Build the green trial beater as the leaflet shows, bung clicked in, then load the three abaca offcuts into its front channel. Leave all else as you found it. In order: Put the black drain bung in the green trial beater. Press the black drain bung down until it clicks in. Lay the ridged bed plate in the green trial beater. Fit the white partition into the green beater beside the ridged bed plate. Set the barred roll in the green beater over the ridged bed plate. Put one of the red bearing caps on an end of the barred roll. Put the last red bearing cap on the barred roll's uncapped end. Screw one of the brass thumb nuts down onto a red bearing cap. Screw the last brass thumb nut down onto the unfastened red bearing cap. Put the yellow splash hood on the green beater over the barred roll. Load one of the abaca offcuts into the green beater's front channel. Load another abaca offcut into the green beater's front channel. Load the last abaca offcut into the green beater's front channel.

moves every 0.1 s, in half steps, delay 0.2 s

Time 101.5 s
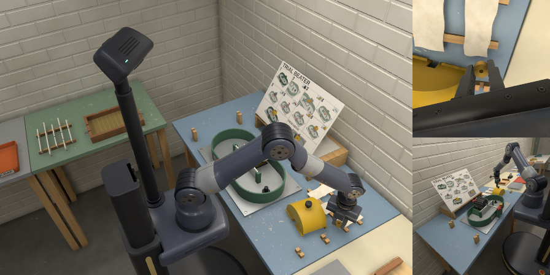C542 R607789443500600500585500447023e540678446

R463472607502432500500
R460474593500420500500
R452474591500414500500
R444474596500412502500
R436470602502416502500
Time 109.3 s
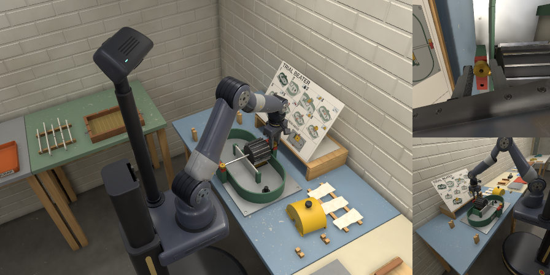C542 R558772534500600501440501420031e509663486

R500498498500382500500
R498500498500382500500
R498500496500382500500
R500498498500382500500
R500498498500382500500
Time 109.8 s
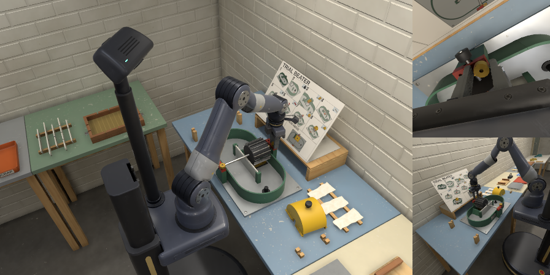C542 R558772534500600501544501410031e509663486

R500498498500382500500
R498498498500382500500
R500498498500384500500
R500500498500384498500
R500500498500382498500
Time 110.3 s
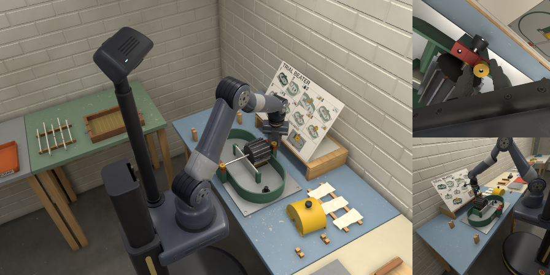C542 R558772534499600501600501500031e510663486

R498498498500382500500
R498498498500382500500
R500498498500380500500
R500498498500382500500
R500498496500382500500
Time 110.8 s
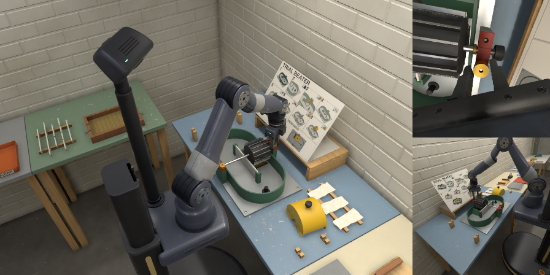C542 R558772534500600501543500590031e509664486

R500498496502384500500
R498498498502392500500
R498498498500432498500
R500498498500476498500
hold
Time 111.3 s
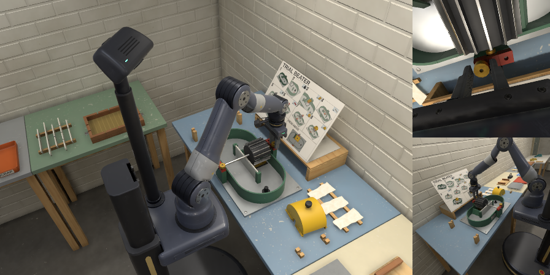C542 R558772534500600501451499587031e509663486

hold
R498500498500550500469
R498500498500600500500
R500498498500618500500
R500498498500618502500
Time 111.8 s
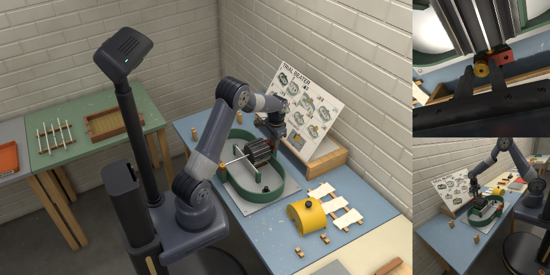C542 R558772534500600501484499599024e509663486

R500498498502618500500
R500498498500618500500
R500498498500620500500
R500498498502618500500
R500498498502618500500
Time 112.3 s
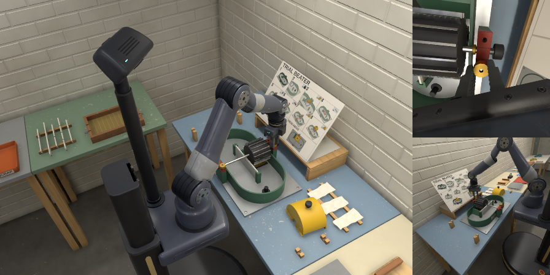C542 R558772534500600500582500558023e509663486

R500498498502618500500
R500498498502618500500
R500498498502618500500
R500498498502618500500
R500498498502618500500
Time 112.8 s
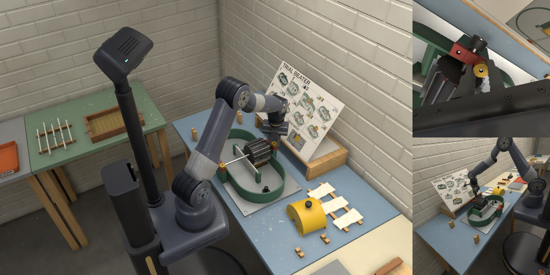C542 R558772534500600500588500452023e509664486

R500498498502616500500
R500498498502618500500
R500498498502618500500
R500498498500620500500
R500498498500620500500
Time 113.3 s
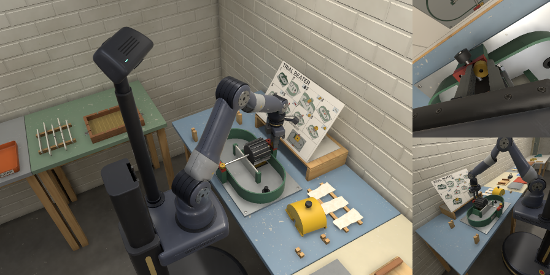C542 R558772534500600501496501400023e510664486

R500498498500616500500
R500498498500618500500
R500498498500618500500
R500496498500616500500
R500496498500618500500
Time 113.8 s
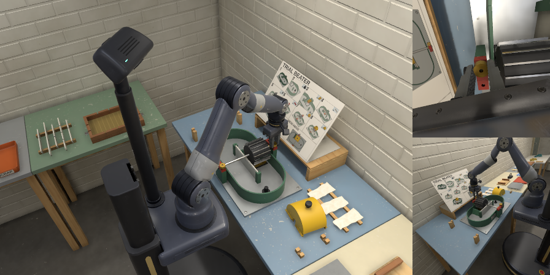C542 R558772534500600501409500460023e510664486

R500496498500618500500
R500496498500602500510
R500496498500520500508
R500496498500432500500
R498500498500390500500
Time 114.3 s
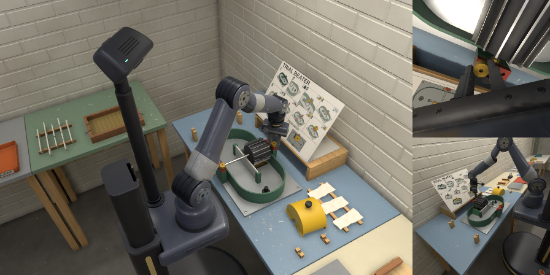C542 R558772534500600501407500538031e509663486

R498500498500382500500
R498500496500382500500
R500498496500382500500
R500498498500382500500
R500498498500384500500
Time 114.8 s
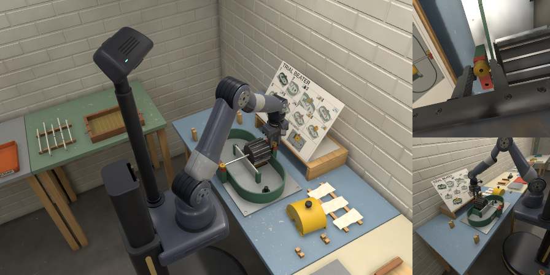C542 R558772534500600501423500436031e509663486

R498500498500382500500
R498500498500380500500
R498498498500382500500
R500498498500382500500
R500498498500382500500
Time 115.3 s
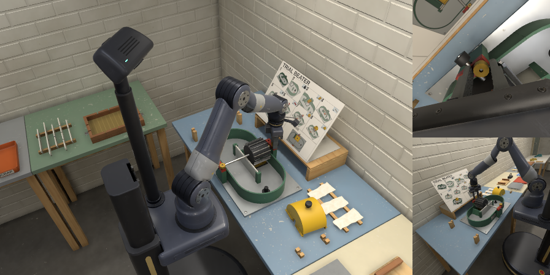C542 R558772534500600501524501403031e509663486

R500498498500382500500
R500498498502382500500
R500498498502382500500
R498500496500380500500
R498500498500382498500
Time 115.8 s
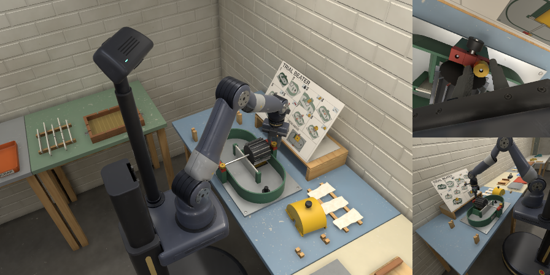C542 R558772534500600501598501478031e510663486

R500498498500384498500
R500498498500382500500
R500498498500382500500
R500498498500382500500
R498498498500384498500
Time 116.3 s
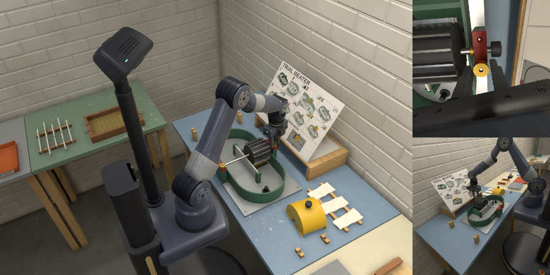C542 R558772534500600501562500578031e510663486

R498500498500382498500
R500498498500382500500
R500498498500390500500
R500498498500430500500
R498498498500476500500
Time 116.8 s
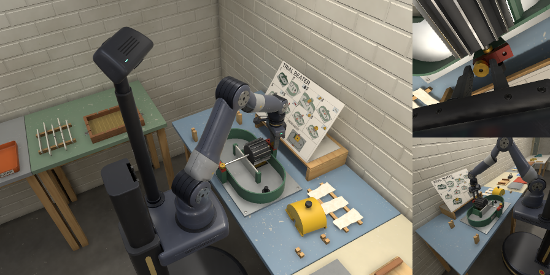C542 R558772534500600501460499592031e509663486

hold
hold
R500498498502550500469
R500498498502598500500
R500498496500616500500
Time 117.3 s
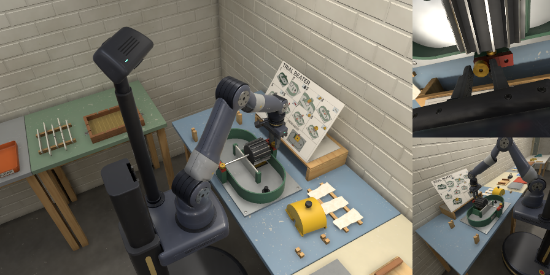C542 R558772534500600501464499593026e509663486

R498498498500618500500
R498498498500620500500
R498498498500618502500
R500498498500616502500
R500498498500616502500
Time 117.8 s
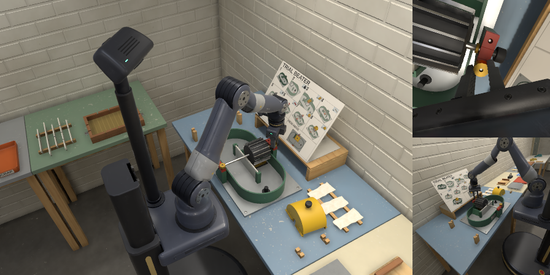C542 R558772534500600501567499574023e509663486

R500498498500618500500
R500498498500618500500
R500498498502618500500
R500498498502616500500
R500498498502618500500
